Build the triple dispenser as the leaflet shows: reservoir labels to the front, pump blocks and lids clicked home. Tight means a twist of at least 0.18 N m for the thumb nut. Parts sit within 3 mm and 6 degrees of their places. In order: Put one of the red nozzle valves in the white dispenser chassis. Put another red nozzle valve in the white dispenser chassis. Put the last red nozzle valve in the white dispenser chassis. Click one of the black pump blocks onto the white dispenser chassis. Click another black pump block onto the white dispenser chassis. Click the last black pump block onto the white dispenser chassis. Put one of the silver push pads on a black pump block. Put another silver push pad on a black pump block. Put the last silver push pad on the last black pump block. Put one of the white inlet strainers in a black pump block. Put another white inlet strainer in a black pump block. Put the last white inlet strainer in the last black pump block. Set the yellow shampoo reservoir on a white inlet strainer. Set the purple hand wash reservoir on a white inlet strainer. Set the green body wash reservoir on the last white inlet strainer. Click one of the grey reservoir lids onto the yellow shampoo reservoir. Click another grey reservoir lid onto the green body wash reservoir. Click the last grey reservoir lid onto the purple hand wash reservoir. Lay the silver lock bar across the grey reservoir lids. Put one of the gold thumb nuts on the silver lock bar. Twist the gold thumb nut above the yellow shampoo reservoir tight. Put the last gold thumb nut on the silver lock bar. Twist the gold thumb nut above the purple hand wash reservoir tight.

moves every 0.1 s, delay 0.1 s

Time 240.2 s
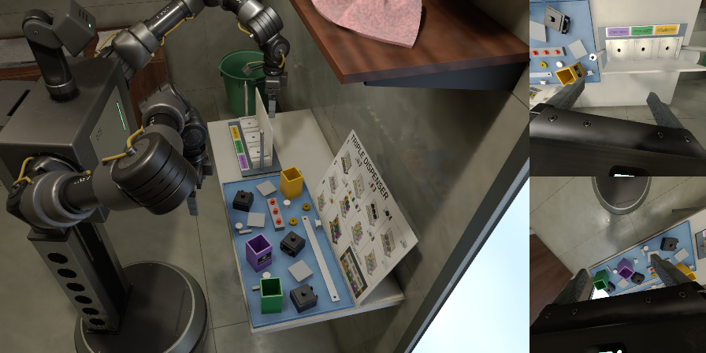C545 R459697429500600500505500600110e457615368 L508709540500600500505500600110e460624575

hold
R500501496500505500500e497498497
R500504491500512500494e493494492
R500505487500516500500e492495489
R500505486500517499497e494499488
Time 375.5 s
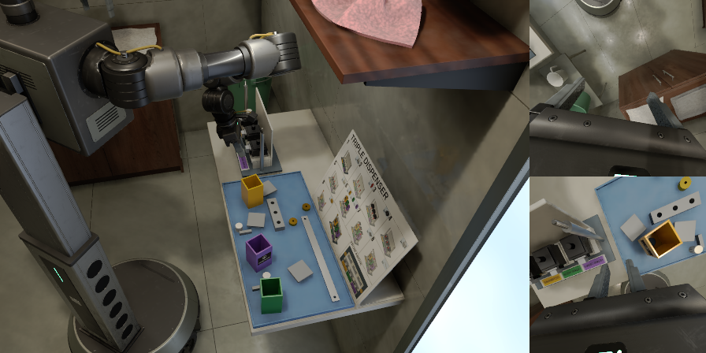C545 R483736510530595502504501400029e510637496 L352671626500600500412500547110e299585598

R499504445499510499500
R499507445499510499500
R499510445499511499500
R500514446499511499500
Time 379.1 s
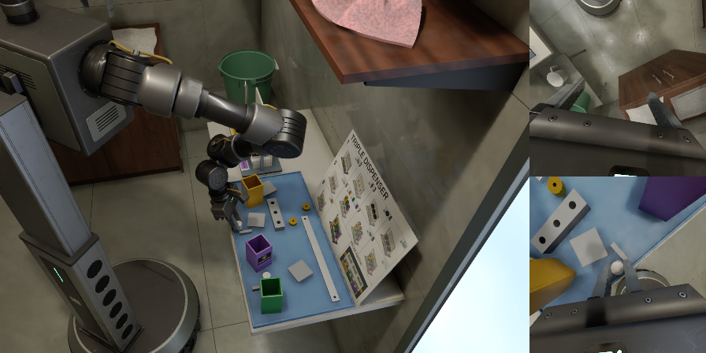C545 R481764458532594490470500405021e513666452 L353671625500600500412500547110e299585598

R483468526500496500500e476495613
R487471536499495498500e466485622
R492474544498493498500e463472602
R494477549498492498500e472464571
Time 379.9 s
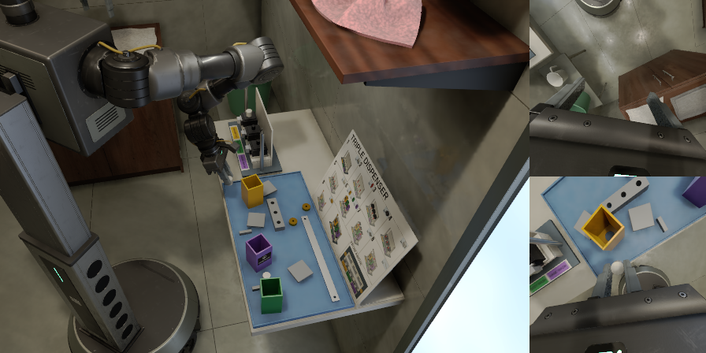C545 R474744490534594496488500401021e499649509 L352671625500600500412500547110e299586598

R506491554500491500500
R507491555500492500500
R508492554501492500500
R510493554501491500500
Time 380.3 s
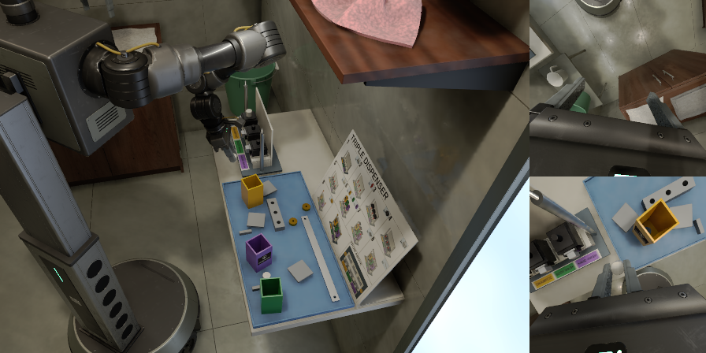C545 R477740513534594500500500400021e500638511 L352671626500600500412500547110e299585598

R512494553501491500500
R513494552500492500500
R514495553500492500500
R516496552501492500500
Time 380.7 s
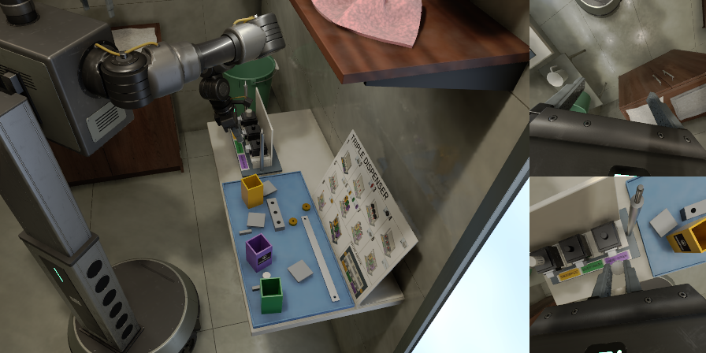C545 R482738535534594504512499401021e500633512 L353671625500600500412500547110e299585598

R518497549501493500500
R518499544501495500500
R516504534501496500500
R513510523
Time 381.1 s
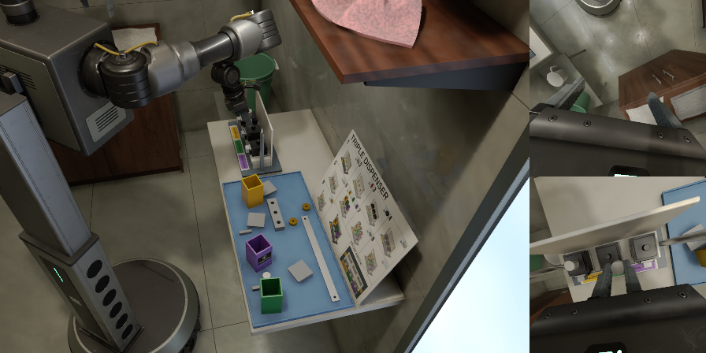C545 R489737555533594507521500402021e497632515 L352671626500600500412500547110e299585598

R507512512e498513501
R503511505e499515499
R500507500e501512497
Re500505499
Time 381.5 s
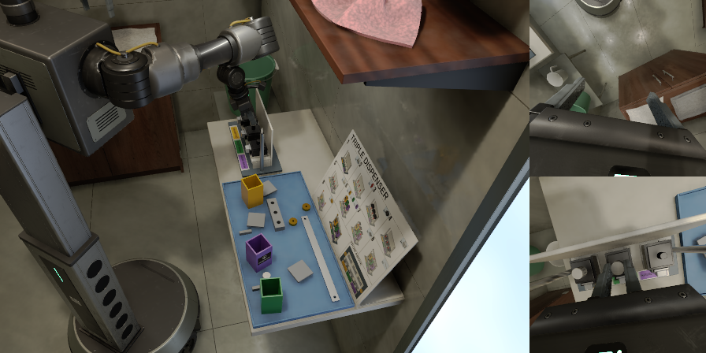C545 R492741560533594508522500402021e496637516 L352671626500600500412500547110e299586598

hold
hold
hold
R501500500
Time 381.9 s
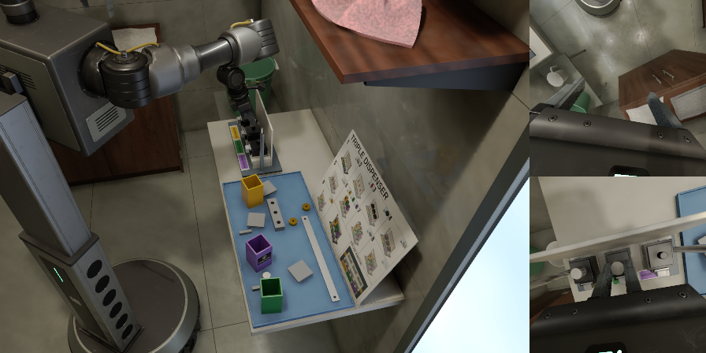C545 R492742559533594508522501402021e496638516 L352671626500600500412500547110e299585598

R502500500
R502502500
R501504500
R500506500
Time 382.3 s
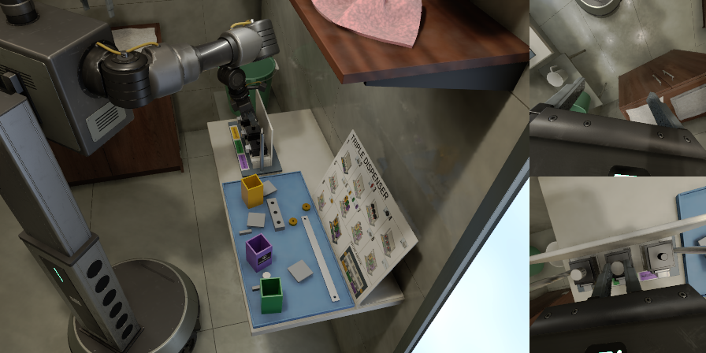C545 R493743559533594508522500402021e497638515 L352671626500600500412500547110e299585598

R499506500
R499506499
R500506499
R500506500
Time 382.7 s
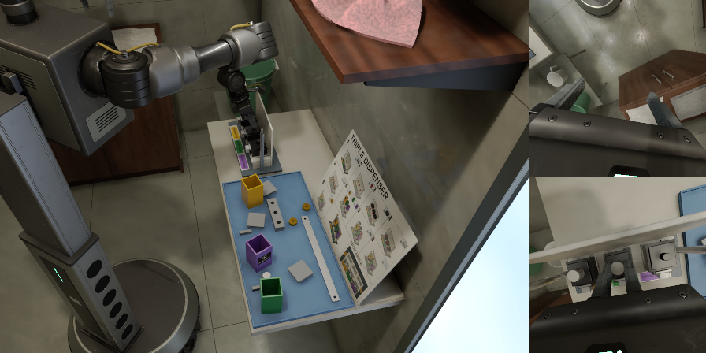C545 R492745559533594508522500402021e496640516 L352671626500600500412500547110e299585598

R500506500
R500505500
hold
hold
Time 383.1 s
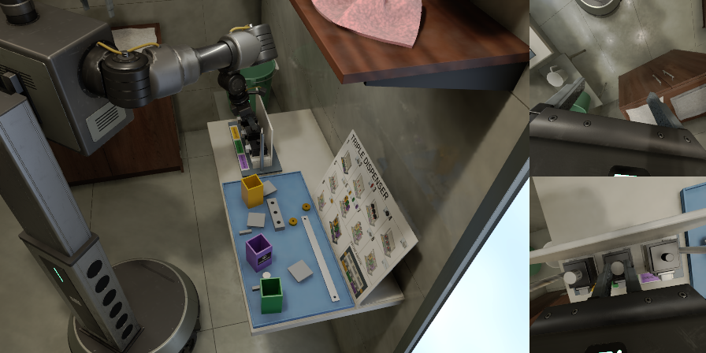C545 R493747559533594508522501402021e496642516 L352671626500600500412500547110e299585598

R500501500500500500510
R500501500499500500508
hold
R500500500500500500500
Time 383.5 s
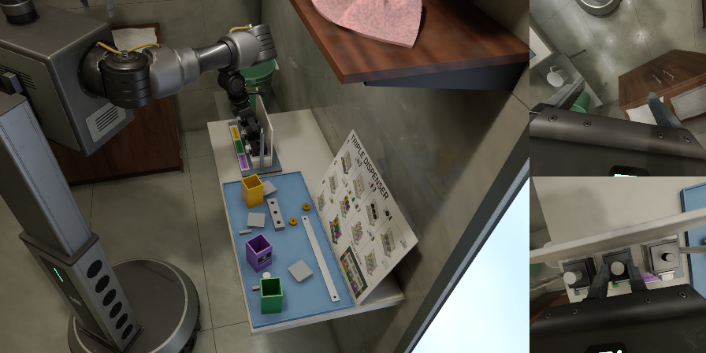C545 R492747559533594507522500402029e495642516 L352671626500600500412500547110e299585598

R499497499
R497490499
R494484496
R491481491500502500500
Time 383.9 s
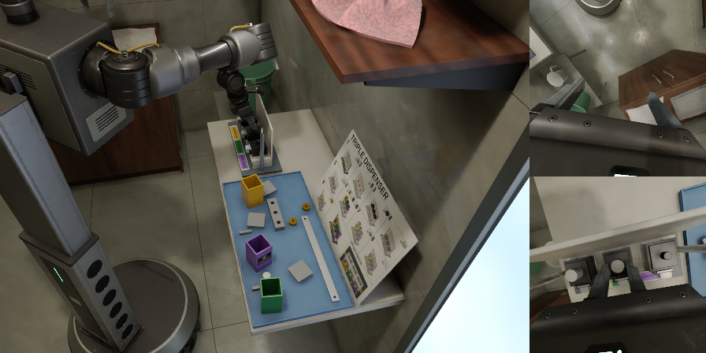C545 R492745559534594508522500402029e496641516 L352671626500600500412500547110e299585598

R490482480500504499500
R493486464500509498500
R497490451500514497500e511493489
R501493444500520497500e510492490
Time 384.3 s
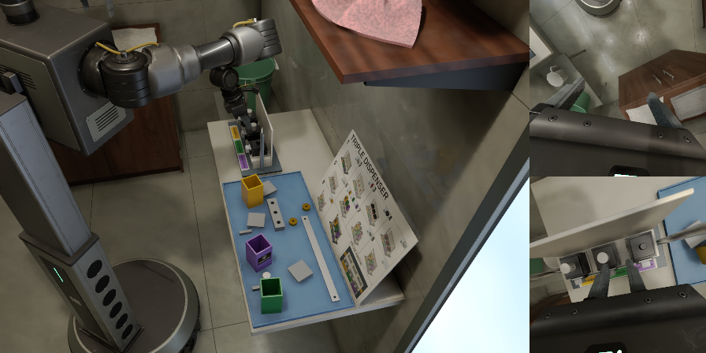C545 R488738548536593505513500401029e498637514 L352671626500600500412500547110e299585598

R504494443500525497500e505489495
R506494442499530496500e502484500
R507494441498534496500e503488497
R508493443497535496500e508491491
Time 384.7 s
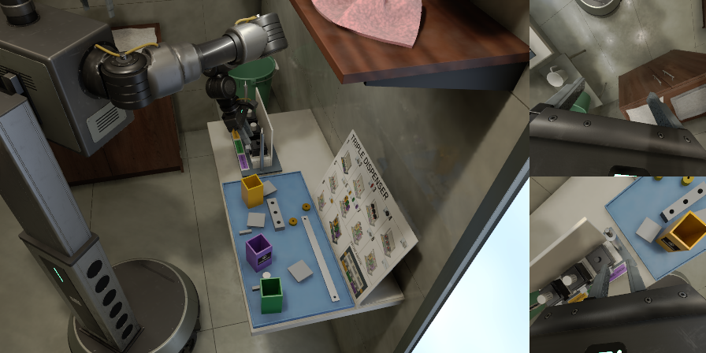C545 R490735525540591491476501403029e501632511 L353671625500600500412500547110e299586598

R508494442497535497500e511489487
R509494441497535497500e515491480
R510494442497535498500e521494469
R510495441498536499500
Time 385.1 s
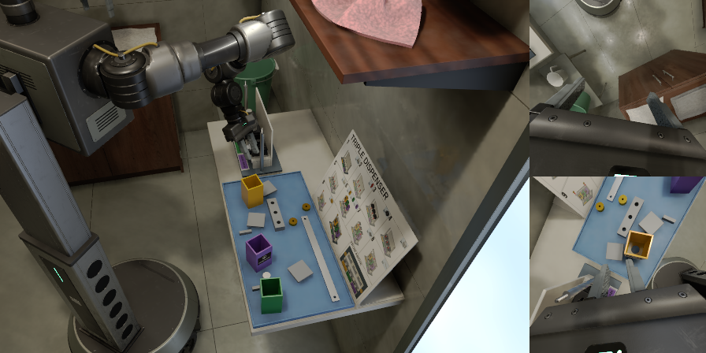C545 R492733504535589473438501422029e505628505 L352671626500600500412500547110e299586598

R509495442499535499500
R509495442499534500500
R510495443499534500500
R510496442499534500500
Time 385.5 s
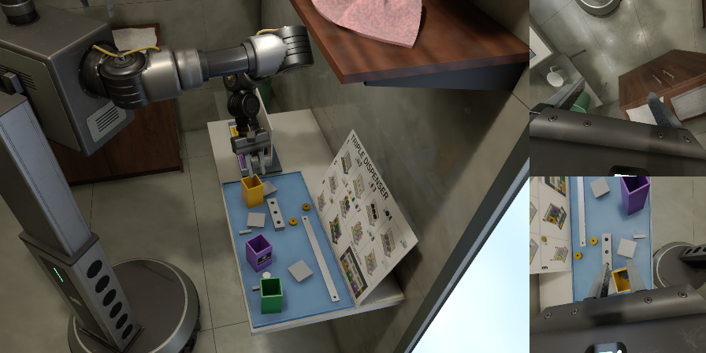C545 R496731480518588457408501462029e516627483 L352671626500600500412500547110e299586598

R510497443500534500500
R510498443500534500500
R509499444500534500503
R508500444500533500500e488513410 Le499500500
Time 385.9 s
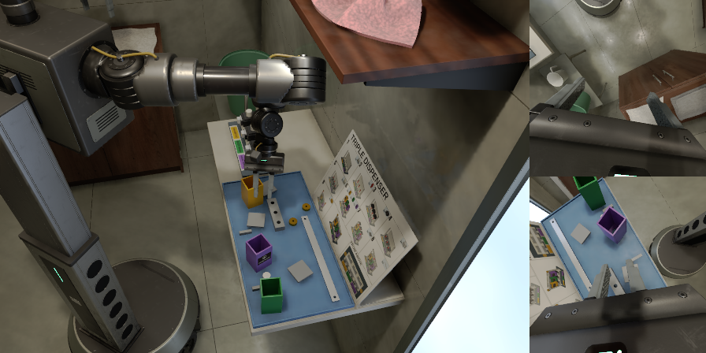C545 R500729457496588454400500510029e521626450 L352671626500600500412500547110e299586598

R508501445500533500500e480516415
R508503443499533500500e474512424
R508506446499532500500e475505439
R508510447499532500500e477498453
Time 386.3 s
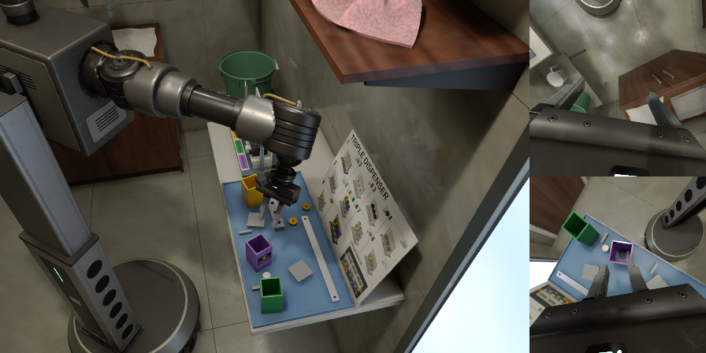C545 R503730433474588461417500555032e514632415 L352671625500600500412500547110e299586598

R507517451500531500500e484492470 Le500501500
R504528458500529499500e494494486
R502538470499525499500e503500505
R499546487500520499500e513509522
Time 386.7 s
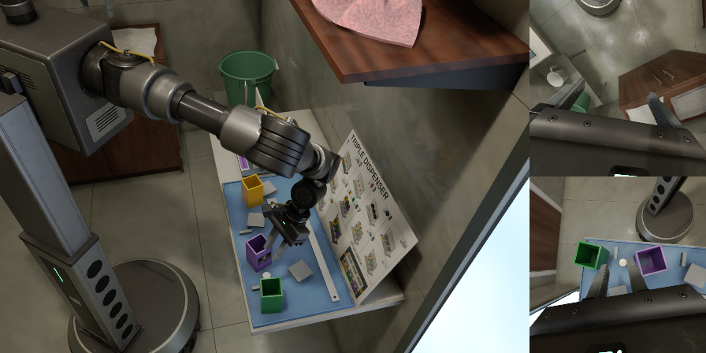C545 R506740411458588478453500588032e507630401 L352671625500600500412500547110e299586598

R496547501500515499500e515517530
R495541509500510499500e511520528
R496531510500505499500e507520521
R497521506501502499500e503516511
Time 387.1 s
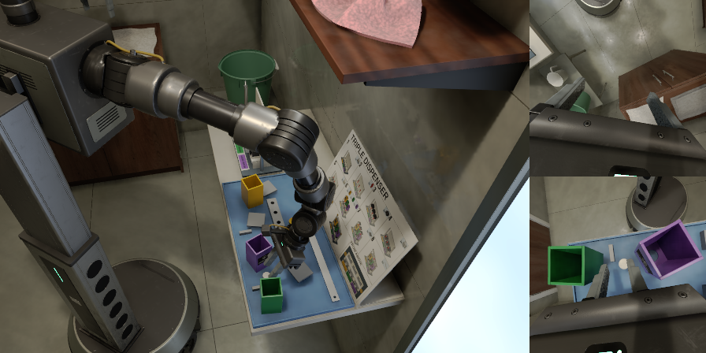C545 R505756411455588486471501596032e512636412 L353671626500600500412500547110e299586598

R498512501501501500500e501509506
R500506500
hold
R500501500
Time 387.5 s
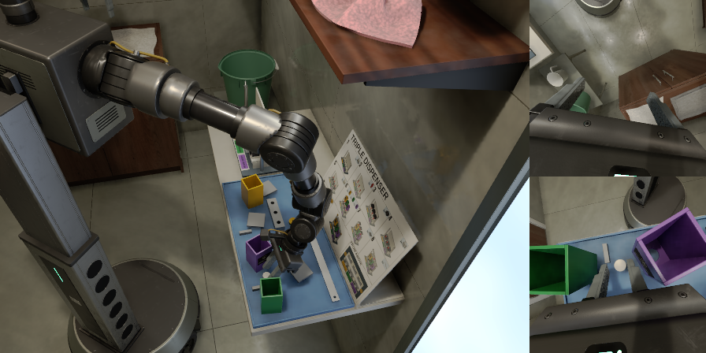C545 R504763413454588487473500596032e513641416 L352670625500600500412500547110e299586598

hold
hold
hold
R500496500
